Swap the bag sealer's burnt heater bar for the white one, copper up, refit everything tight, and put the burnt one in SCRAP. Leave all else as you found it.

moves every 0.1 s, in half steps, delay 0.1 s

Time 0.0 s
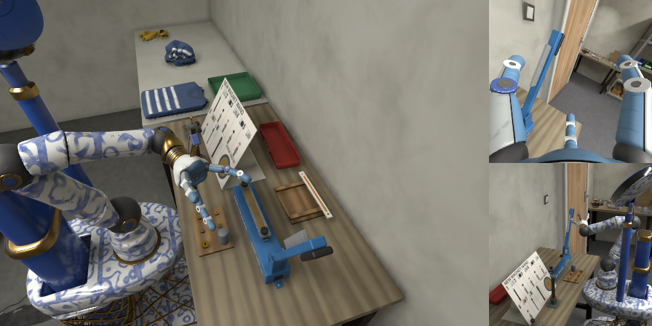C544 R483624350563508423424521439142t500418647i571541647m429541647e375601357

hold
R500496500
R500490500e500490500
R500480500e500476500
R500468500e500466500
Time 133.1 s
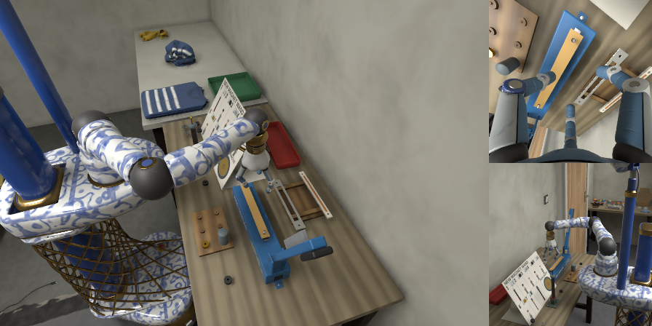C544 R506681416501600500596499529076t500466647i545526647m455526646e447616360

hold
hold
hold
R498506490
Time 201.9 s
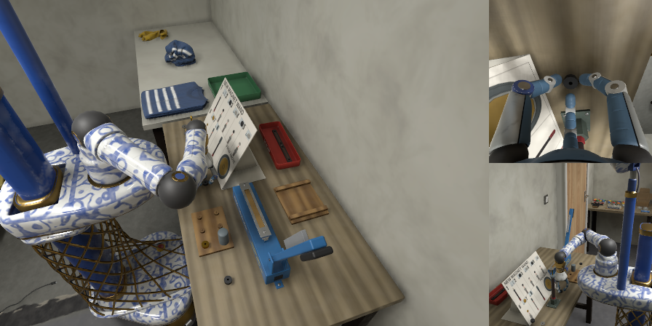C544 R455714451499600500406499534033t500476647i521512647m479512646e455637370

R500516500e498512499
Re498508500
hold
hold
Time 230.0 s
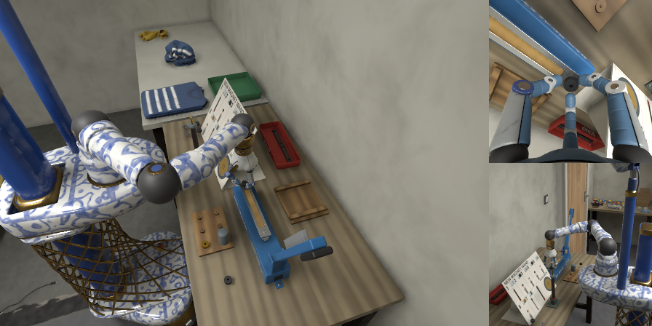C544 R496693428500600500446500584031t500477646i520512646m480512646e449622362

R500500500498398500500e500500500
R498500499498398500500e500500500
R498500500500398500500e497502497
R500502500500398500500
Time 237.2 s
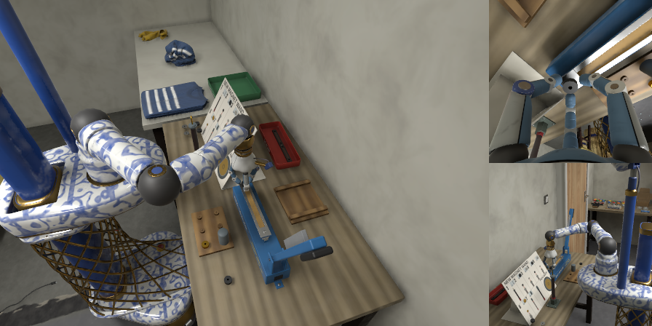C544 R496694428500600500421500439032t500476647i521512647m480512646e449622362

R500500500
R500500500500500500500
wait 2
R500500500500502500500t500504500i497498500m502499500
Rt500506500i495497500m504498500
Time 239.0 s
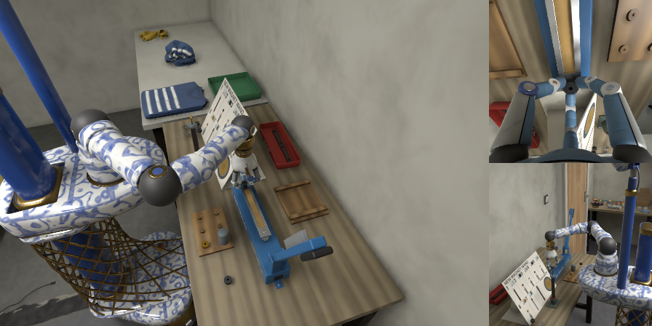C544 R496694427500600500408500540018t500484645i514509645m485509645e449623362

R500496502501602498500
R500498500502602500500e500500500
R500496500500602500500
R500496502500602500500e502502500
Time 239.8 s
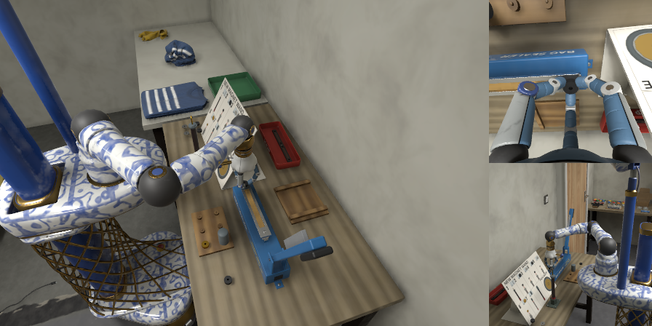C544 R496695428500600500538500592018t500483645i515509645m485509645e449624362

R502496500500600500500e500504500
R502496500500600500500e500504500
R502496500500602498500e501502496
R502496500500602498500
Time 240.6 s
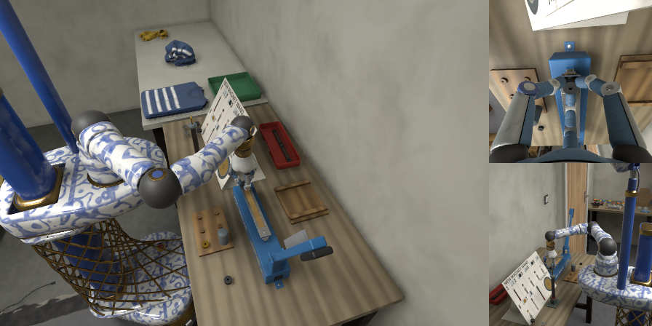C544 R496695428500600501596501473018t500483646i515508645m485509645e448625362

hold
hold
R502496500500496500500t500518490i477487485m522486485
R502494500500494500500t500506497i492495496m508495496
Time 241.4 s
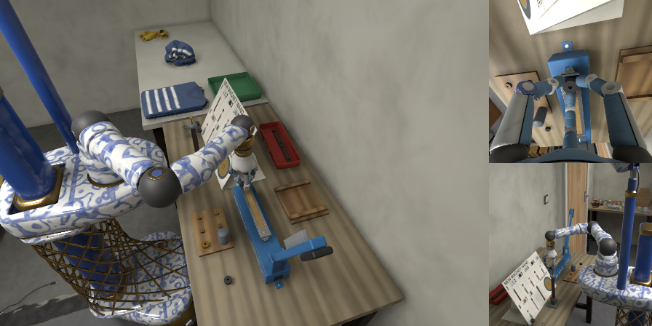C544 R496694428500600501594500467022t500481646i517509646m483510646e448624361

R500498500498408500500t500498499i502501499m498501499
R500500500500406500500e500502498
R500500498500406500500t500499500m499501500
R500500500498406500500t500499501i502501501m499501501e502500501
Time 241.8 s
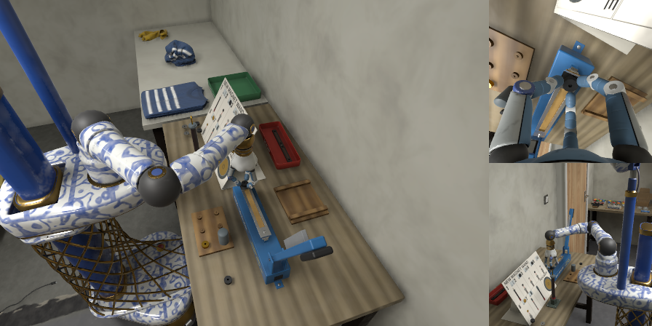C544 R496693428500600501595500532026t500479645i518510645m482511645e448624361

R500502502498406500500t500498501m498501501
R500502500500406500500e502500500
R500502500500408500500i501501501m499500501e500504498
R500502500500408500500m499500501
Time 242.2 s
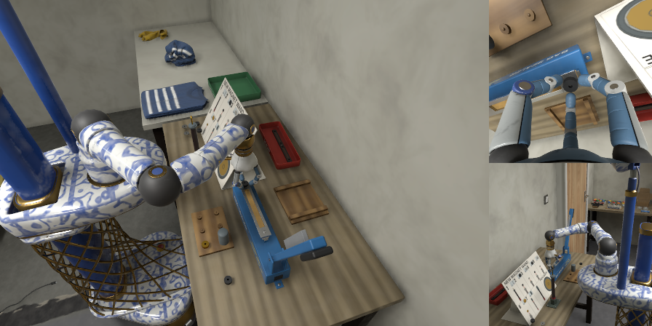C544 R496694428500600500558500582029t500477646i520511646m481512646e448624362

R500502500498406500500e502498501
R500502500498412500500
R500502500500446500500
R498500500500482500500
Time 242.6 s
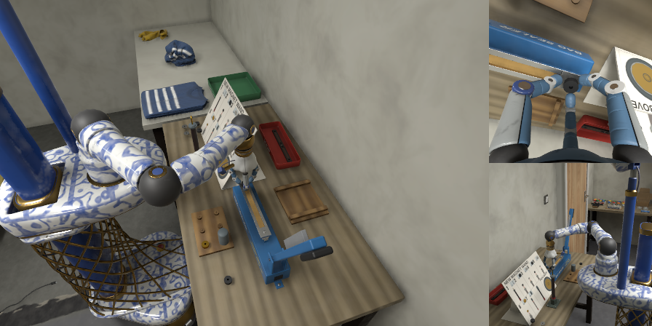C544 R496694428500600500483500599031t500477646i520512647m479512647e449623362

hold
hold
hold
R500500500500502500500t500502500i497498500m503498500
Rt500504500i495497500m504497500e500508498
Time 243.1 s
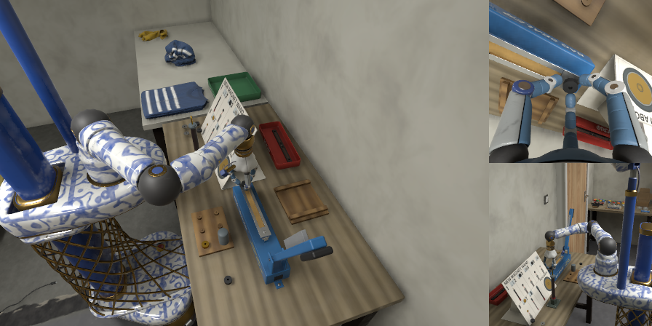C544 R496694428500600500475500597031t500477646i520512647m479512647e449623362

R500500500500504500500t500504500m505497500
R500500500500506500500t500504500i496497500m504498500
R502500500500514500500t500502499i496498498m504498498
R502500500500526500500t500511495i485491491m515491491
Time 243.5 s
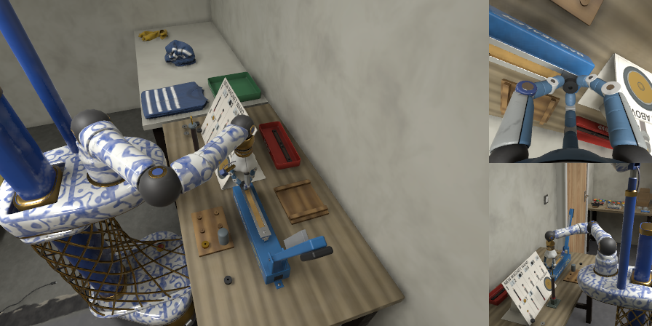C544 R496694428500600500478500597023t500481646i517510647m483510647e449624362

R500502500500546500500t500520489i474485482m525485482e500502498
R500500500500564500500t500523486i469484477m528482478
R500498500500570500500m528482479e500504498
R500498500501572498500i469485477m527482479
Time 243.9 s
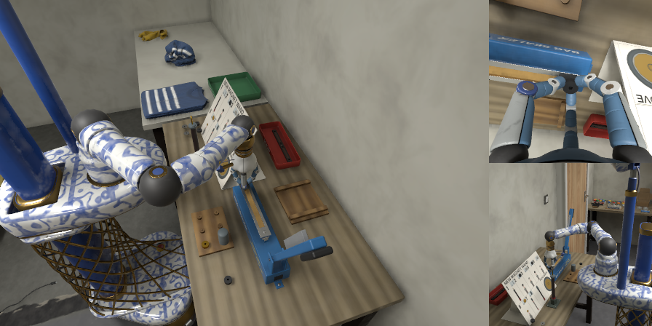C544 R496695428499600500511500599018t500483645i516507646m486509645e449624362

R500498500501572498500e500504498
R500498500500568500500i468486477m526481479
R500498500500542500500
R500498500500514500500
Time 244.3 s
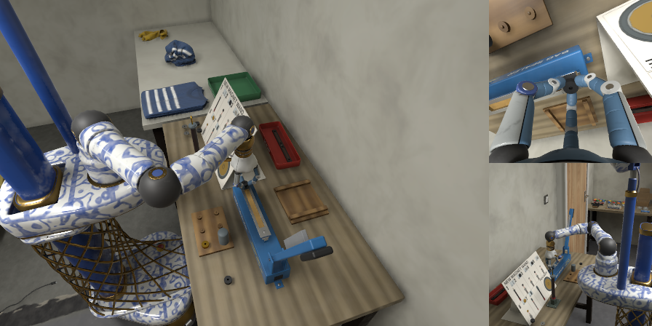C544 R496695428500600500561500580018t500483645i516507646m487510645e449624362

hold
hold
R500498500500534500500
R500498500500562500500i467487477m526480479
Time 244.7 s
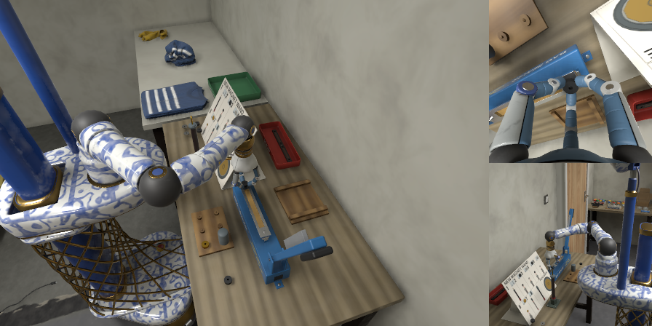C544 R496695428500600500565500576018t500483645i516507646m486510645e449624362

R500498500500544500500
Ri466490477m524477479
hold
hold
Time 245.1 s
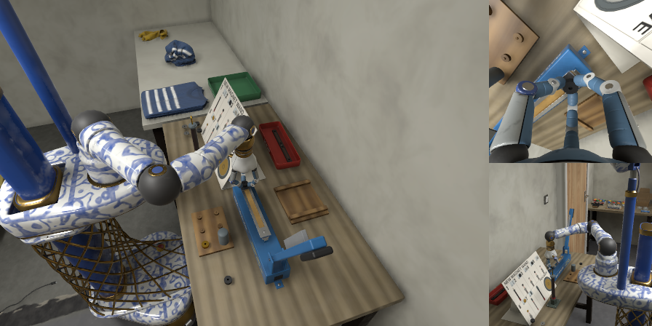C544 R496695428499600500585500553018t500483645i516505645m487512645e449623362

R500498500500512500500t501532478i457485463m534471465
R500498500500524500500t501534476i455484459m536470461
R501498498500526498500t501534475i455484458m536469459
R501498498501526498500t501534475i455486459m535468460
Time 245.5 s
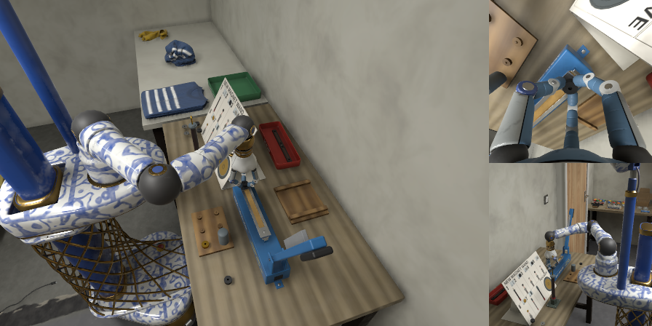C544 R496695428499600500589500546017t500483645i516504645m488512645e449622362

R501498498502528500500
R502498500500526500500t501533476i454489460m532466461
R502496500500516500500t501533476i454490460m531464460
hold
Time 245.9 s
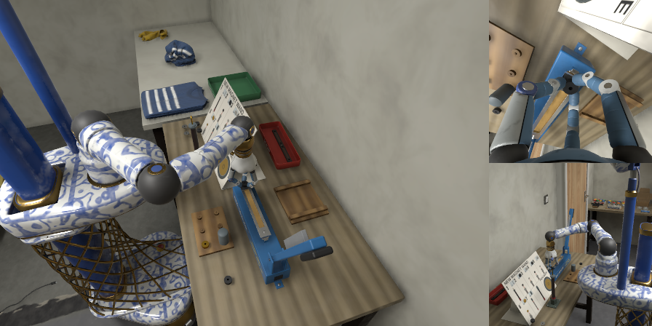C544 R496695428500600500596500528017t500484644i516502645m490513644e449622362

Rt501533476i453491460m531464460
hold
Rt501526483i459490468m530469467
Rt500510495i486496493m511490493
Rt500499500i500500501m500500501
R500498500t500499500i501501500m499500500
Rt500499500m498500500
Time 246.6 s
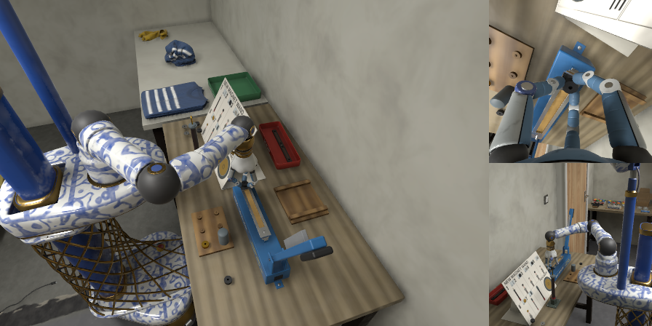C544 R496695428500600501597500526021t500481645i519502646m489514645e448621362

Rt500499499i500502499m498500499
Rt500499499i500502499m498500499
Rt500499499
R500496500t500499500m499500500
R500482498500498500500e500522498
R499470494500494500500t500502500e494518491
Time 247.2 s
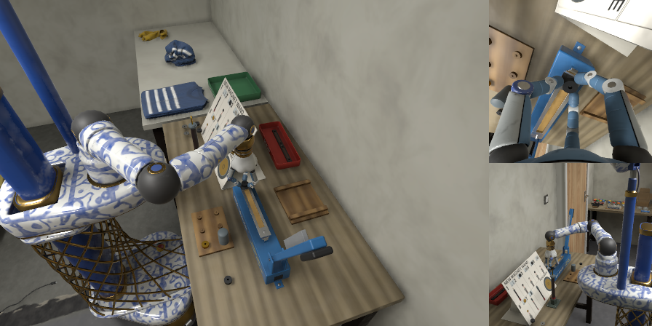C544 R496694428500600501597500526025t500479644i520504645m486515645e449621362

R496468474500488500500t500501501i502502501m497500501
R492470448498480500500t500499501i502505501m495499501
R485482421498472500500t500497502i501506502m494498502e451488456
R483494401500468500500t500496501i500505501e431500444
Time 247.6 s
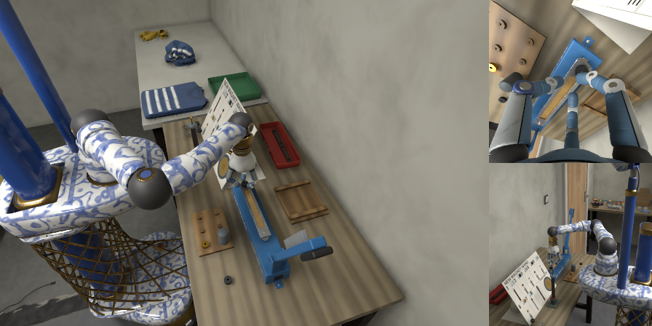C544 R495687419500600500593500537027t500479645i521507646m483514645e444621358

R480496390500466500500t500497501i500503501m497499501e423502444
R481496383499464502500i500502500m498499500e425500452
R480500381499464502500e424498458
R480500381498464500500e428500466
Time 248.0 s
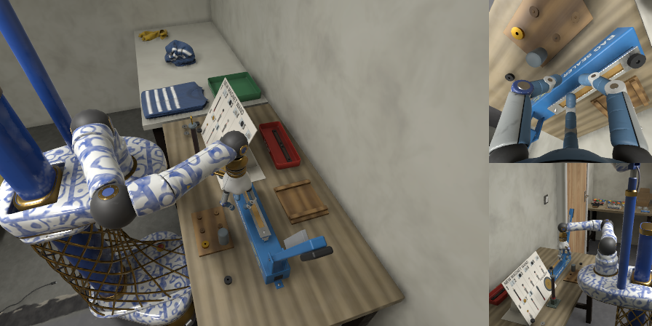C544 R490687395500600501580500561032t500476646i521511647m479512647e428621346

R479500384498464500500e427500470
R479508388498462500500e435502476
R482530397498462500500e449516483
R485554409498466500500
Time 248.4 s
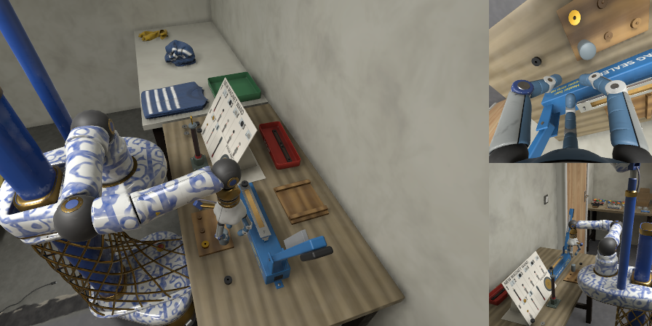C544 R486688369500600501559499580032t500476646i521512646m479512646e412622339

R486566425498470500500
R489562437498472500500e481528496
R493554452498478500500e487532499
R496546464498482500500e492524500
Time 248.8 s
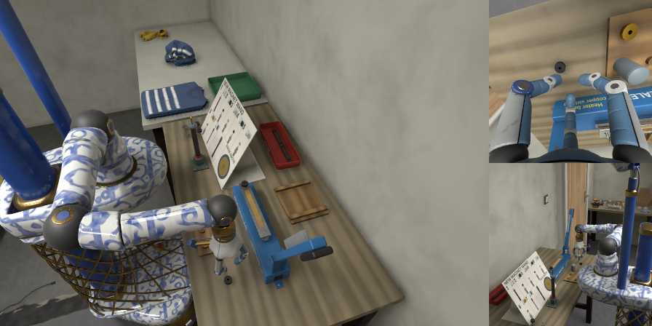C544 R483702353499600501540499592032t500476646i521512646m479512646e405628337

R497540478498488499500e492518500
R497530488e496518501
R499516496e498508500
R500506498500500500500
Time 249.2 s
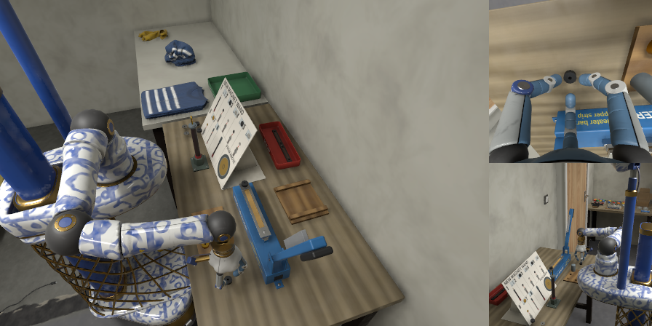C544 R482710349500600500533500594032t500476646i521512646m479512646e403633337

R500500500
hold
R500500500
R500510500
R500520502
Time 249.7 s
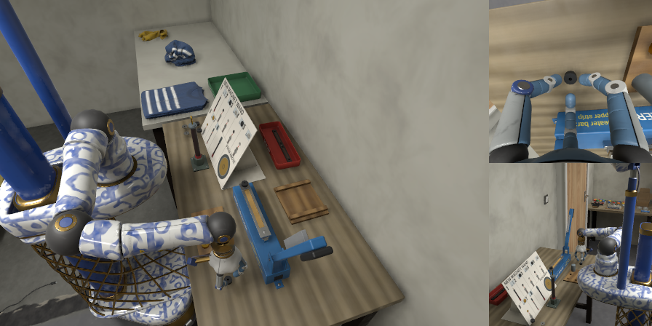C544 R482710349500600500533500594032t500476646i521512646m479512646e403633337

R500524502
R500524500
R502522500e505514503
R502516500e499516502
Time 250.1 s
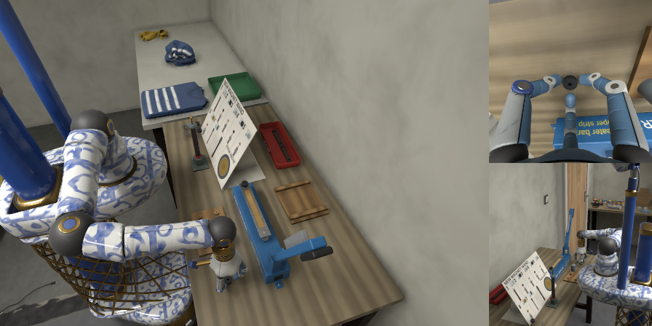C544 R482715349500600500533500594032t500476646i521512646m479512646e404635338

R500508500
hold
hold
R500500500t500504500i496498500m504498500
R500498500
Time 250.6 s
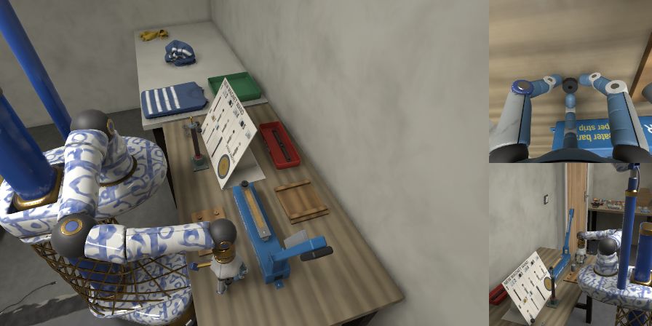C544 R483717349500600500533500594032t500476646i521512646m479512646e404637338

R500496500t500504500m504498500
Rt500504500i496498500m504498500
Rt500503499i497498499m503498499
R500494500500498500500t500507497i490494495m510494495
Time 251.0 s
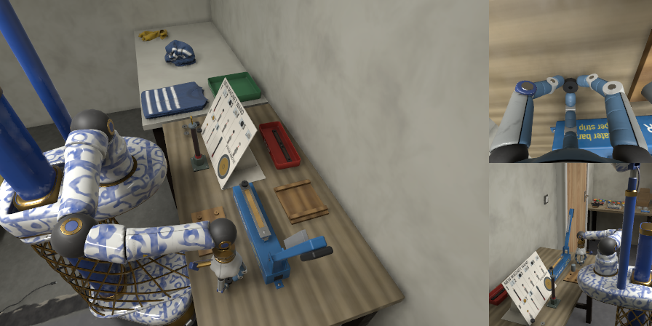C544 R483717349500600500533500594024t500480646i517510646m483510646e404637338

R500482502500494500500t500512494i484491491m516491491
R501470504500488500500t500512494i484491491m516491491
R508462508500470500500t500512494
R516458515500452500500e515478501
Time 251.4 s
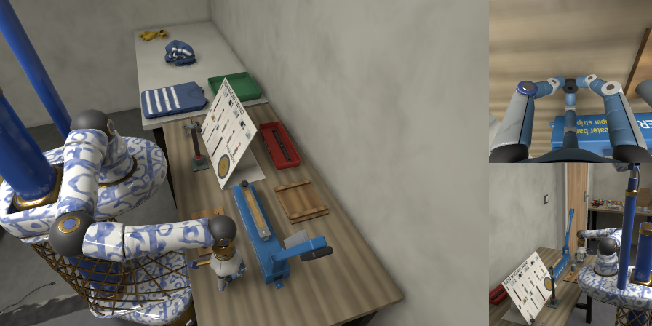C544 R483713349500600500529500596019t500482646i515509645m484509645e404634337

R527456527500436500500e526480504
R535454535500424502500t500511495e537476508
R540452540500416502500e542476511
R543450543500410500500e546476514
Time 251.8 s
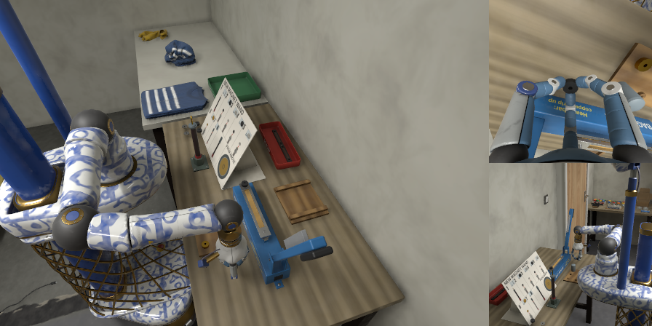C544 R488703354500600500482500598019t500482645i515509645m484509645e409629338

R544452545500408500500e549472515
R544456547500410500500e550478519
R548462546500412500500e548484521
R548472546500416500500e551488525
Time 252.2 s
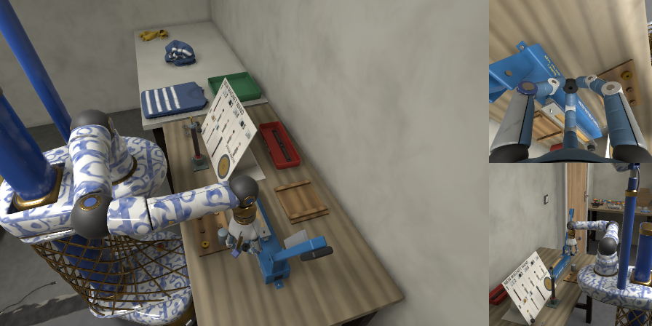C544 R498693364500600500423500564019t500482645i515509645m484509645e420623342

R544478545500424500500e545490524
R538480538500432500500e540494523
R530488532500444500500e531500519
R524498525500456500500
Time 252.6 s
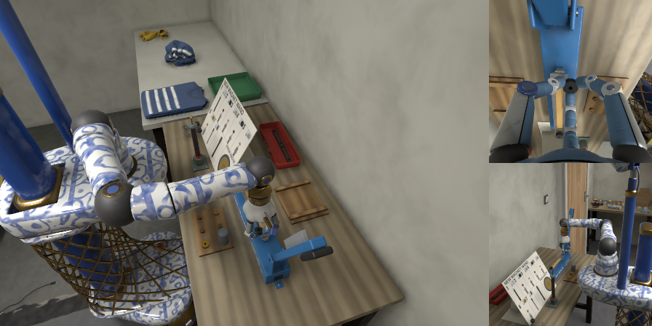C544 R508687374500600500401500510019t500482645i515509645m484509645e431621348

R516510515500470500500i486490492
R508520508500482498500
R502516501501492498500
R500504500
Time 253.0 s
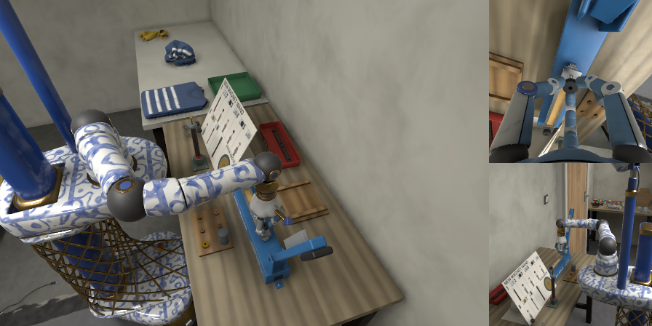C544 R511688378500600500401500486019t500482645i515509645m484509645e435622350

R500500500500500500500
hold
hold
R500504498
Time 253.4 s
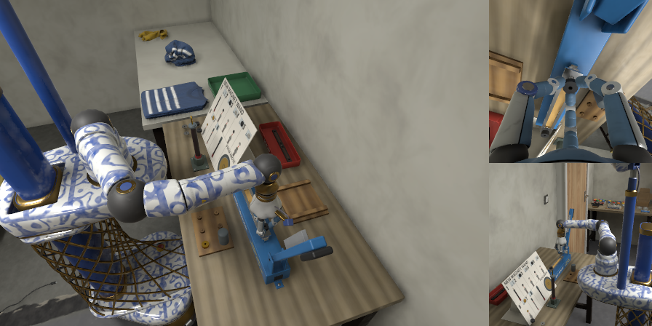C544 R512690378500600500401500484019t500482645i515508645m485509645e435622350

R500510498
R500510500
R500508500
R498508500
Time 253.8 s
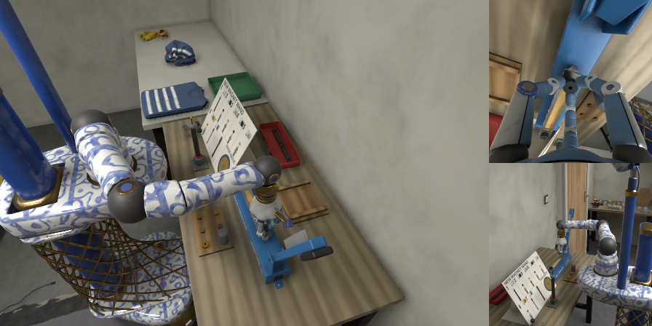C544 R512692378500600500401500484019t500482645i515508645m485509645e435623350

R498508500
R500506500
R500506500
hold
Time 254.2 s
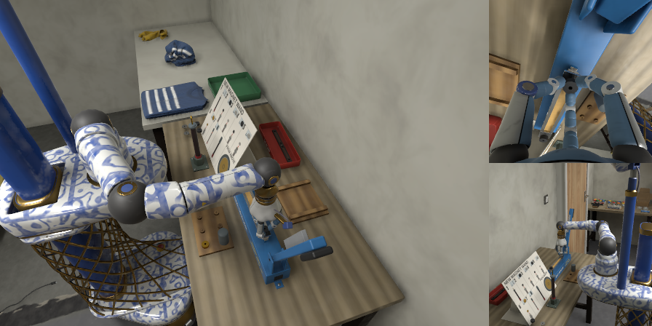C544 R511693378500600500401500484019t500482645i515508645m485509645e435624350

hold
R500500500500546500500e502504500
R500500500500590500500e500504500
R500500500500604500500e500502502
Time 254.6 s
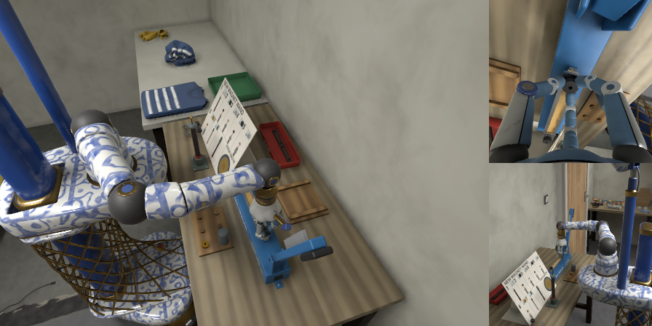C544 R511694378500600500400500498019t500482646i516508645m485509645e435624350

R500500500500606500500i484492491e502502501
R500500500500608500500
R500500500500608500500e500498500
R500500500500606500500e500504500
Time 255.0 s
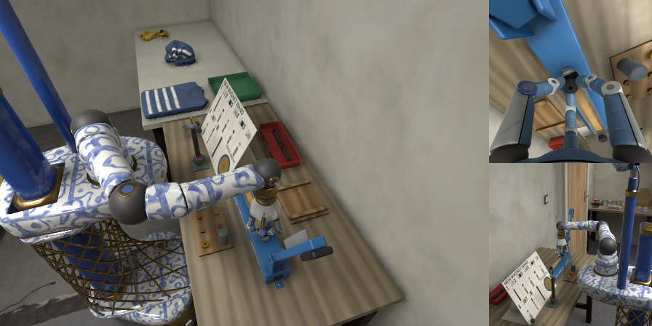C544 R511694378500600500430500571019t500482646i516508645m485509645e435624350

R500500500500606500500
R500500500500608500500e500500498
R500500500502608500500
R500500500502606500500
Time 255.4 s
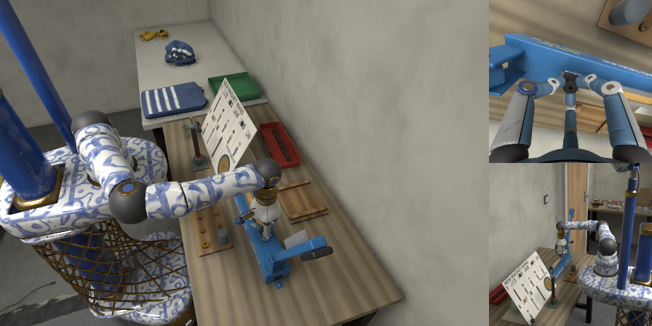C544 R511694378500600500504500600019t500482646i515508645m485509645e435624350

R500500500500606500500e500504498
R500500500500606500500e500510500
R500500500500608500500e498504500
R500500500500608500500e500502500
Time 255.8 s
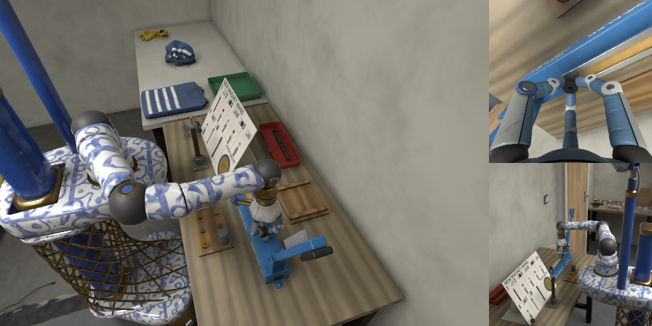C544 R512694378500600501576500565019t500482646i515508645m485509645e435624350

R500500500502606500500
R500500500502606500500e500500498
R500500500500606500500e500504498
R500500500500608500500e500502500
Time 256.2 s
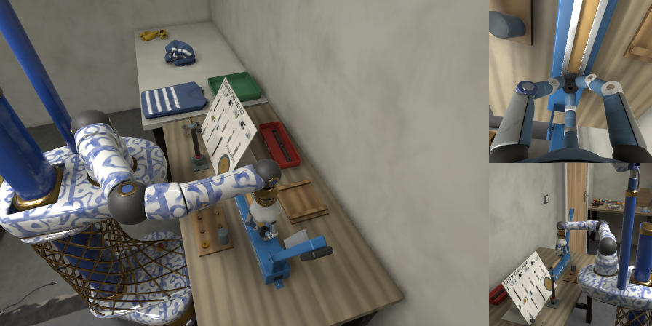C544 R512694378500600501599500489019t500482646i515508645m485509645e435624350

R500500500500608500500m514491492e498500500
R500500500500606498500
R500502500500606498500e500500498
R500500500502608500500e500506500
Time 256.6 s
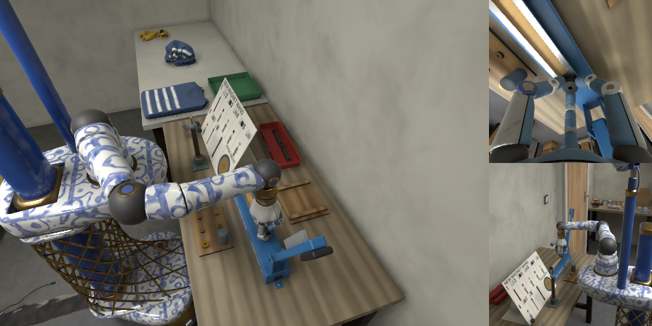C544 R512694378500600500560500420019t500482646i515508645m485509645e435624350

R500500500502608500500e498504499
R500502500500608500500
R500500502500606500500e502500500
R500500502500606500500e500504500
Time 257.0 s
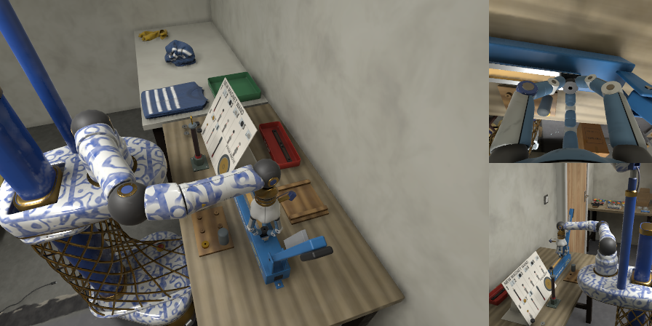C544 R511694378500600500482501402019t500482646i515508645m485509645e435624350

R500500500500600498500
R500500500500562498500e500500498
R500500500500522500500
hold
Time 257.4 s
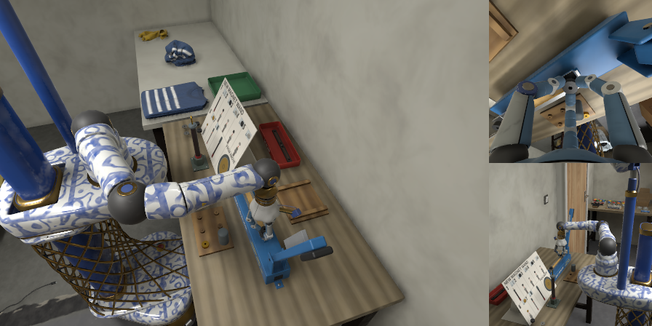C544 R511694378501600500425500434019t500482646i515508645m485509645e435624350

hold
R500500500500498500500t500509496i488494494m510493495
R500498500500494500500t500503499i496498499m504498499
R500498500500488500500t500499500i501500500m500501500
